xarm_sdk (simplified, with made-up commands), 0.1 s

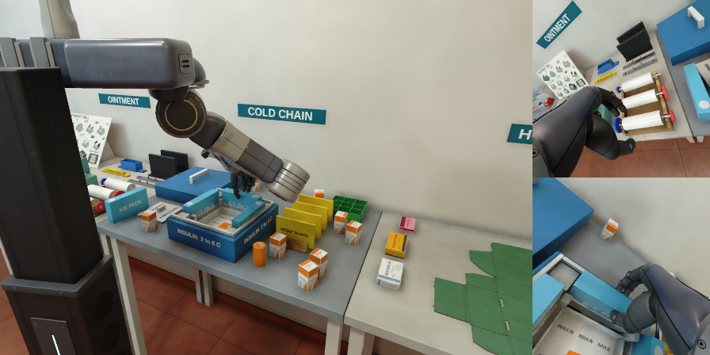R 468 -250 109, 2 0 -100, 93 -38 1, 29, tips 15 26 124, 23 69 125, 6 69 125, -10 43 56, -22 42 51. L 383 389 252, 0 0 -100, -100 0 0, 48, tips 15 -15 124, 23 -78 125, 6 -78 125, -10 -40 66, -21 -39 60. Base. Camera -575 -487 589, 92 13 -36, 13 -99 0
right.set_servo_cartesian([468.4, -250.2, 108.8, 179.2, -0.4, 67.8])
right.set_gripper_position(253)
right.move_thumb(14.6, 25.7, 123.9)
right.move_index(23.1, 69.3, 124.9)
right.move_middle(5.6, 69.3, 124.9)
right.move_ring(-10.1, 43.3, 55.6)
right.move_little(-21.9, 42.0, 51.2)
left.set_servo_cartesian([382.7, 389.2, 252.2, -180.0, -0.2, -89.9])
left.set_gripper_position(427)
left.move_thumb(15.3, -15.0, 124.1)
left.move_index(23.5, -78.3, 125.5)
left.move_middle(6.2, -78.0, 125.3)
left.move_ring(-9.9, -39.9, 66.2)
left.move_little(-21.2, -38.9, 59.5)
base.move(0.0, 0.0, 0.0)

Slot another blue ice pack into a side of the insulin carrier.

right.set_servo_cartesian([468.2, -249.5, 113.8, 179.2, -0.5, 67.8])
right.set_gripper_position(286)
right.move_thumb(14.6, 23.7, 123.9)
right.move_index(23.1, 72.4, 124.9)
right.move_middle(5.6, 72.4, 124.9)
right.move_ring(-10.2, 43.6, 55.4)
right.move_little(-21.4, 41.5, 51.6)
left.set_servo_cartesian([383.0, 389.2, 252.0, -179.9, -0.3, -89.9])
left.set_gripper_position(428)
left.move_thumb(15.2, -14.4, 124.3)
left.move_index(23.4, -78.5, 125.5)
left.move_middle(7.0, -78.3, 125.4)
left.move_ring(-9.9, -39.9, 66.7)
left.move_little(-20.5, -38.9, 59.5)
base.move(0.1, -0.1, 0.0)
